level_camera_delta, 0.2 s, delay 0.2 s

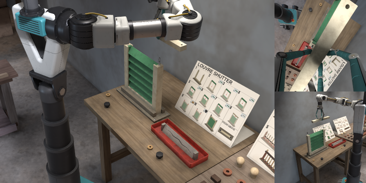R 136 733 1575, 0 100 0, 82 0 57, 43, tips 0 -35 199, 21 13 198, -21 13 198. Base. Camera 1206, 0 56 83, 100 0 0

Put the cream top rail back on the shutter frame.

R420550573500500501485t500518496i499489498m502488498 B500500500
